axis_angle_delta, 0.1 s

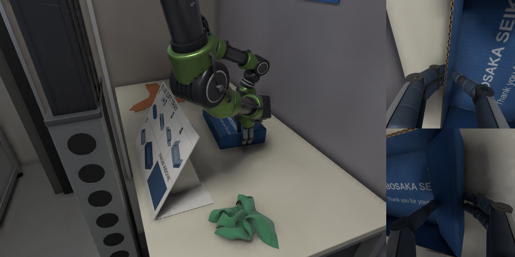R 429 102 41, 5 28 -96, -8 -96 -28, 42, tips 0 -30 145, 12 29 146, -12 29 146. L 538 246 44, 21 -3 -98, -97 8 -21, 0, tips 0 6 146, 12 -8 146, -12 -8 147. Base. Camera 0 -667 625, 23 81 -53, 95 -30 -4

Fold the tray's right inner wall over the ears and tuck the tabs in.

right position: 0.0 0.0 -0.3; rotation: -0.98 0.22 0.00 0.5; gripper: 3.9; thumb: 0.0 0.3 -0.1; index: 0.0 -0.2 0.0; middle: 0.0 -0.2 0.0
left position: -0.3 0.0 -0.6; rotation: -0.09 0.95 0.28 0.3; thumb: 0.0 -1.2 -0.5; index: 0.0 1.5 -0.7; middle: 0.0 1.8 -0.9
base: 0.0 0.0 0.0
